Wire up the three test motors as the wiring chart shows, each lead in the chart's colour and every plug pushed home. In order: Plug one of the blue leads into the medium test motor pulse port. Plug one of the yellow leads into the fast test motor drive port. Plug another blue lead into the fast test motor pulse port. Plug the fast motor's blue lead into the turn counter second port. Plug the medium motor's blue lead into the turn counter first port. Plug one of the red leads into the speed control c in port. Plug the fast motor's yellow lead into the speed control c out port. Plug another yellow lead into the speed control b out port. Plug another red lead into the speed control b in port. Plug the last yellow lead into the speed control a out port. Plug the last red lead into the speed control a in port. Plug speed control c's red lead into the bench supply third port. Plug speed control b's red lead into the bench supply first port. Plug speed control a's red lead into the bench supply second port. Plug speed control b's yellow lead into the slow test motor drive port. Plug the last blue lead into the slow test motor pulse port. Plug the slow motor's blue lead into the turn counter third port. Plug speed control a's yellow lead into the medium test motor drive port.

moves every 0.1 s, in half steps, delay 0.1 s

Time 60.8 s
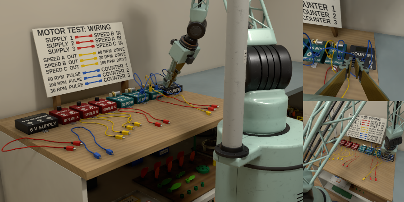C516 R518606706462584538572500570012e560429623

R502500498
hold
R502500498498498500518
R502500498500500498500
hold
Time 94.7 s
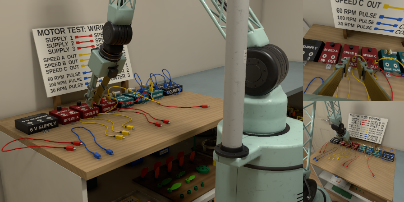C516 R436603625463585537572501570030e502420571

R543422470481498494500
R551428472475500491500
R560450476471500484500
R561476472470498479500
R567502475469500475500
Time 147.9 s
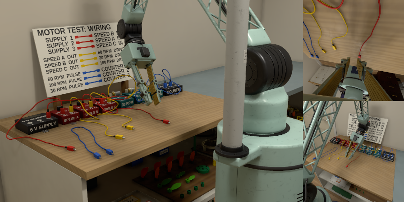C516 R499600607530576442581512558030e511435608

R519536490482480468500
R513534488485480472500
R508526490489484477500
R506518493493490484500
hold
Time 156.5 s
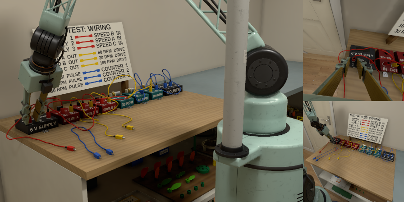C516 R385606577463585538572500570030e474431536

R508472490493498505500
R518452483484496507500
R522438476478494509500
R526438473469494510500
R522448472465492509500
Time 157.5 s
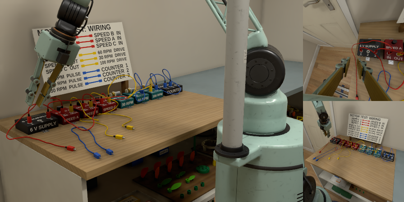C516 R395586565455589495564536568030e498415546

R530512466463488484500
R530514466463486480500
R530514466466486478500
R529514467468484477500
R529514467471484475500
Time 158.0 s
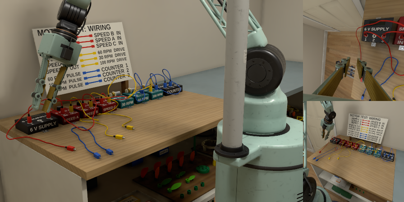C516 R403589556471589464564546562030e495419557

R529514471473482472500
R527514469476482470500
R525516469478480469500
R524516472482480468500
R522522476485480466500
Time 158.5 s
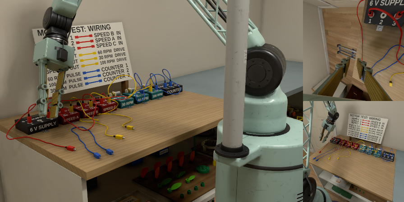C516 R411592548500583445565541563030e483430563

R519524478487480466500
R517528479489480465500
R519526479491478465500
R516528481495478466500
R516528483497480465500
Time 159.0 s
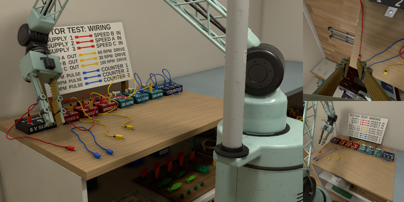C516 R416598543535574442564527572030e464447564

R516532483500480463500
R517536487502480464500
R517538487501480465500
R514536491502482470500
R510528492503486476500
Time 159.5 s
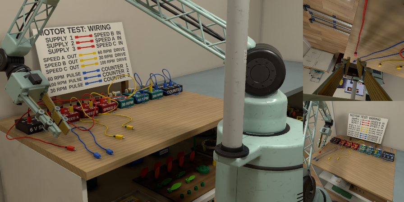C516 R421606540564559452556507583030e446469559

R508518493503492484500
R505510497502496492500
hold
hold
hold
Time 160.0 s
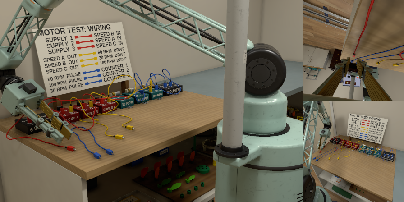C516 R422609539573553456551500586030e439479556

R505506497
R507514495
R512522492
R514526491
R514522491
R510518492500500500500
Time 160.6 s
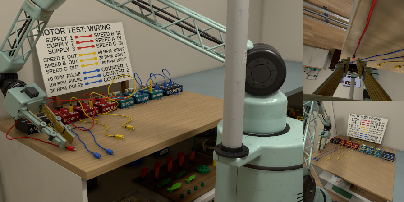C516 R424613538573553456552500586030e439480556

R505508497
hold
hold
hold
R500500500500500500470
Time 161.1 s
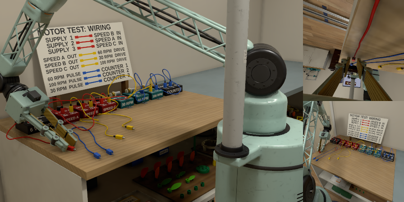C516 R426616537573553456552500586030e438481555

hold
hold
hold
hold
hold
hold
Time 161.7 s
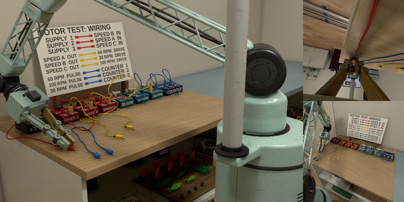C516 R426616537573553456552500586012e438481555

hold
R498492502499502504500
R495482505498506510500
R494464511498512520500
R491452514498516528500
R488442518499518535500
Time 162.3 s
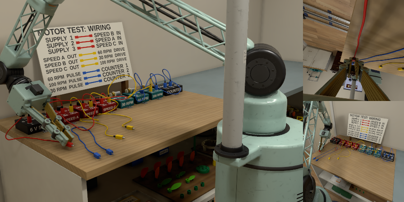C516 R425611538565558452556506583012e442474557

R486442519501518535500
R485448521501518535500
R485458521503518533500
R485470521503520533500
R485478521505520532500
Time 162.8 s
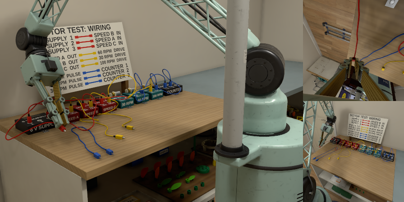C516 R421598543536574443564525573012e463449563

R484482525507520532500
R484482525509520533500
R484482527513518534500
R482482527516518532500
R482482527520518529500
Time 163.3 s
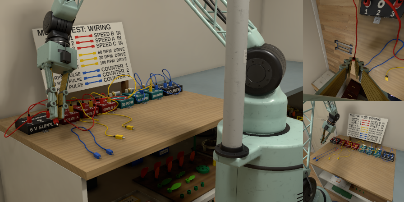C516 R417593550502584445566540564012e481432565

R482482529523518527500
R482482529525516528500
R481484531527514526500
R481484531530512523500
R481484533532512521500
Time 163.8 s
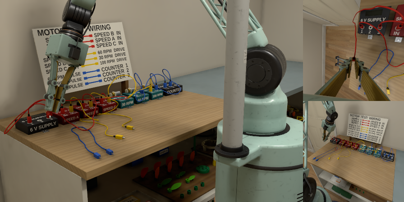C516 R411589557474590464564544563012e496419559

R479484532535512520500
R479486532535510518500
R479492532536510512500
R478498534537510508500
R476506536540508506500
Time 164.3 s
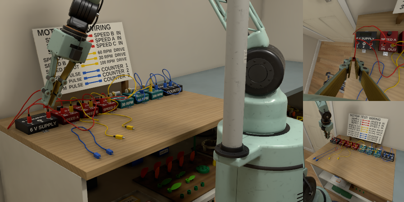C516 R406586566458591494564534568012e504412549

R476514534540508503500
R477528530539506498500
R480542524538506494500
R478554524533506491500
R474556525527506489500
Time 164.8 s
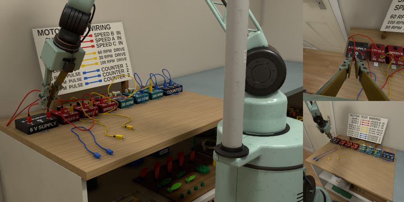C516 R401593575459588525568511572012e496416541

R465546531520506494500
R460530532511504498500
R467516528506502501500
R475508519502502502500
R486502507
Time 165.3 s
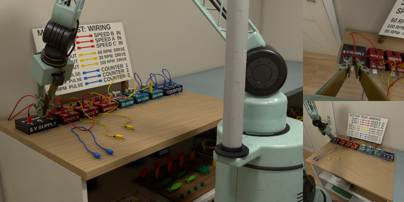C516 R394602583464586537571499570012e481426540

hold
hold
R498500500
hold
hold
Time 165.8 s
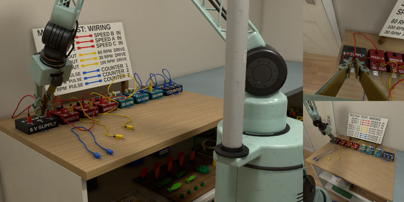C516 R393602584463585538572500570012e480427540

R500504500
R498508502
R498516502
R500522500
R500526498
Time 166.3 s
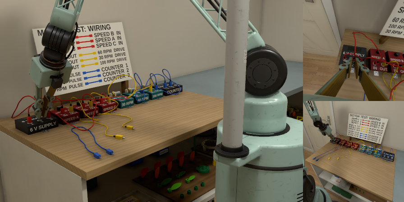C516 R392604584463585538572500570012e479428541

R500530500
R500528500
hold
R500518500
hold
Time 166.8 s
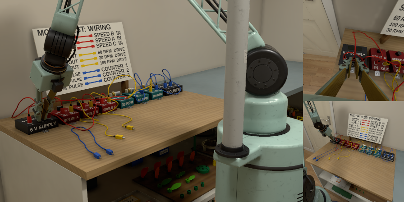C516 R392606584462584539572500570012e476430541

R500516500
R500508500
R500502500
R500500500
R500500500
hold
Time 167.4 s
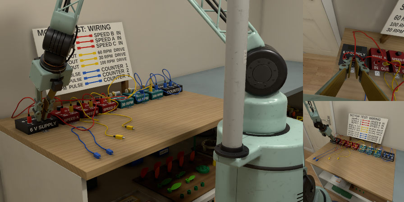C516 R392606584463585538572500570012e477429541

hold
R500500500500500500518
hold
hold
hold
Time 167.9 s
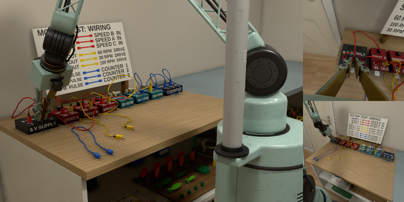C516 R392606584463585538572500570017e477429541

hold
hold
R503492497498498502500
R506480493495498503500
R515460487491496504500
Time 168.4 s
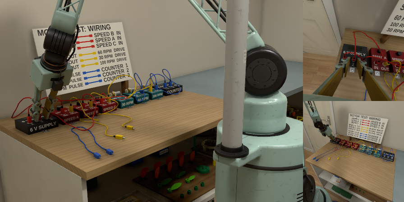C516 R393605583462585537571501570030e477429541

R522438482484494507500
R534418485476490509500
R541406492469488510500
R551416499466490505500
R562436505463490500500
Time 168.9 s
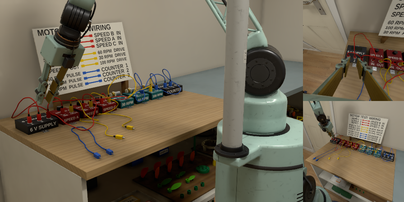C516 R400585580454587519566519573030e498415544

R577468512463492492500
R593494516463492484500
R597508515463492480500
R597518517466494476500
R595518514467494472500
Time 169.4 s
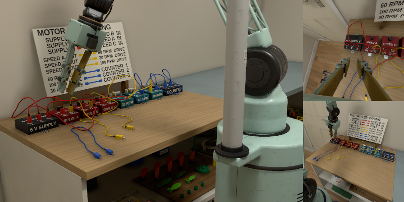C516 R422580583463592488563535569030e515408556

R593516514470492469500
R589516515472492467500
R587516513475492466500
R581518511475490464500
R576520510477488462500
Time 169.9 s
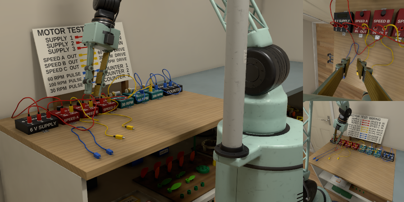C516 R445583587487592464568535564030e515413570

R563530511480488461500
R551540509482486461500
R540548506482484461500
R534550505484484462500
R532550505486484462500
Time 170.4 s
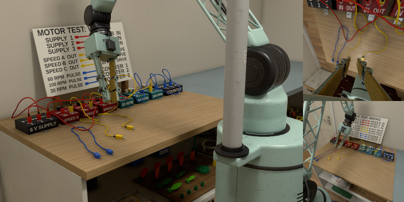C516 R460592589520584449570524567030e501426585

R530550502488484463500
R527548498488482463500
R522544494490482463500
R518540494491482465500
R516538491493480468500
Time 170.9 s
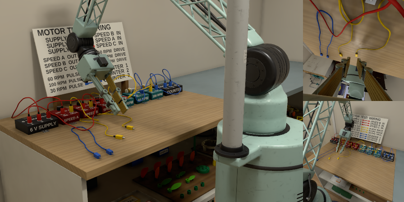C516 R466604589552566446565509575030e479449594

R512530490496482472500
R508522491498488479500
R505512495499492487500
hold
hold
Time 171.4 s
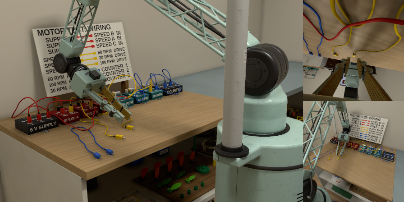C516 R469609587570553451557500582030e464465594

hold
hold
R504506499
R509514496
R514524493
R515526489500502500500
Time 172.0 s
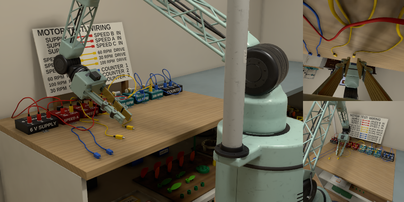C516 R470611587570553451557500582030e464466594

R512524490
R510516494
R505508497
hold
hold
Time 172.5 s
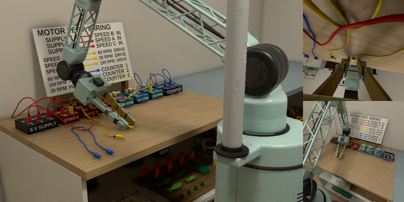C516 R473616585569552451558500582030e463469595

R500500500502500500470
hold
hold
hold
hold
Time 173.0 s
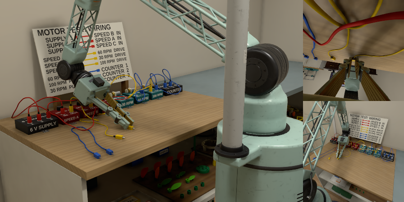C516 R473616585569553451558500582012e463468595

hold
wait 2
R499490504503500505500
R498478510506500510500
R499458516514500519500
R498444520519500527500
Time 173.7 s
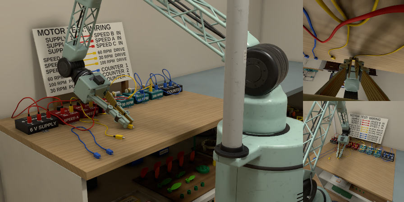C516 R472614586568556452558500582012e465464594

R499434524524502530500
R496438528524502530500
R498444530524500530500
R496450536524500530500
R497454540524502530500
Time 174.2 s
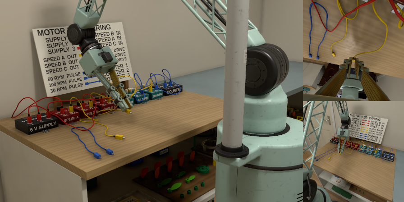C516 R472599593549580465559499581012e487436584

R497458544526504530500
R497462544526504530500
R496464548528502531500
R496470554528504531500
R497474561528504531500
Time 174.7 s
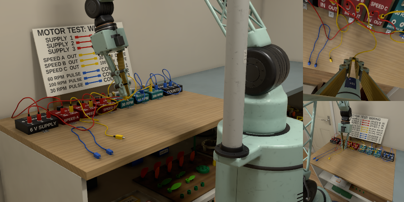C516 R471588604524596483562498579012e510416573

R495480569529506529500
R495484572529506529500
R494484576529506529500
R495484579531506529500
R497484581531506529500
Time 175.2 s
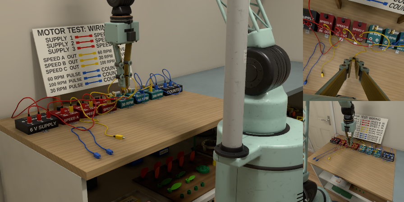C516 R469583622497600505566498575012e527407568

R496488583531506529500
R494504585529506527500
R494524585527506526500
R492552576524504523500
R492570566520502521500
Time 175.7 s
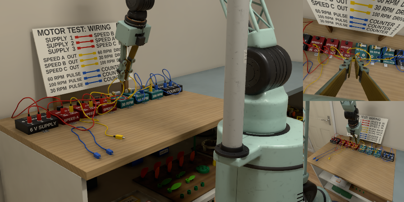C516 R467583643474592529571498571012e533406571

R491576551513500515500
R492572529506500510500
R493554513503500505500
R499536504
R500518498
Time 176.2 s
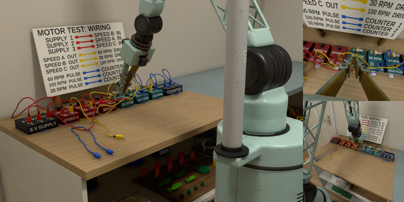C516 R465600654463585538571500570012e523418589

hold
hold
hold
R500504502
R500508502
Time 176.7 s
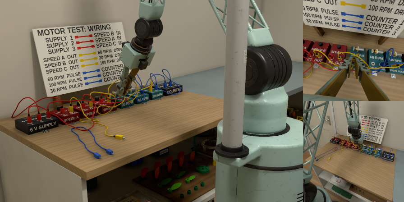C516 R465602654463585538571500570012e522419591

R503508495
R506502483
R507498477
R506496481
R504484489
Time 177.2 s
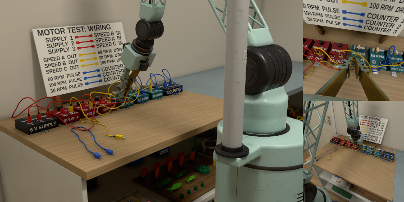C516 R466603652463585538571500570012e521419591

R501470496
R495474515
R489492530
R491514525
R498524510
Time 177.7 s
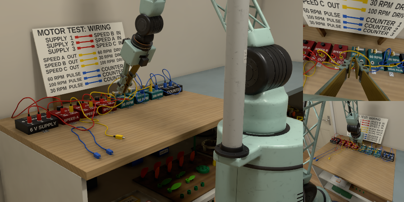C516 R465598653463585537571500570012e524416588

R500518500
hold
R500500498
hold
R500500502
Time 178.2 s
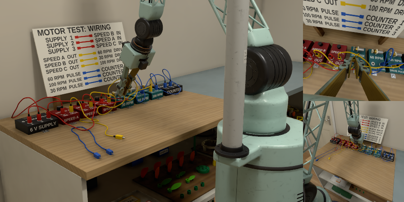C516 R465602654463585538571500570012e522419591

R502502509
R503504517
R501508513
R502510502
R506506493
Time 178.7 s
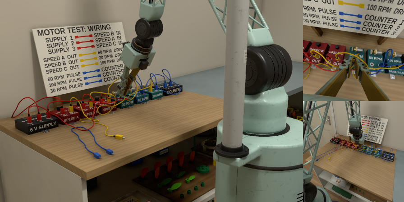C516 R465603656463585537571500570012e522420593

R511502488
R514502483
R514502481
R517502477
R515500479
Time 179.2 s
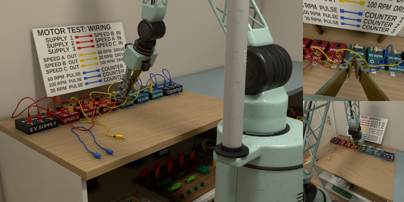C516 R468603653463584538571500570012e522420592

R509494488
R498488500
R488488510
R480494516
R475500519
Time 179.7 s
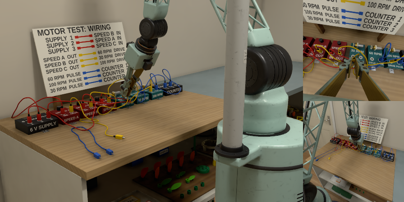C516 R469601651463585538571500570012e524418590

R480504518
R487504512
hold
hold
R500500500
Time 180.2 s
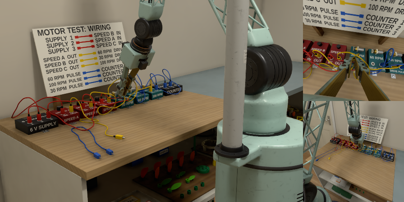C516 R465602655463585538571500570012e522419591

R500500500500502500500
R498500500500512500500
R497500497500524500500
R495500497500530498500
R495500497502532498500
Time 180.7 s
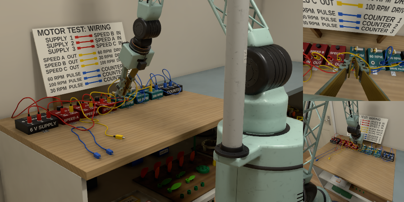C516 R464602654466585540577501564012e520419590

R497502497502532498500
R497504497500532498500
R495504497500532500500
R497504497500524500500
R500506498
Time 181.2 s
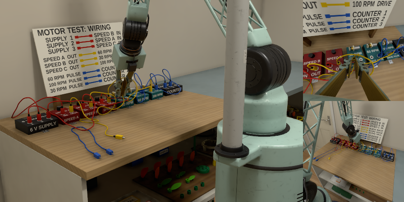C516 R463602654479585548592500539012e512420584

R502508500
R500512500
R500510500
hold
hold
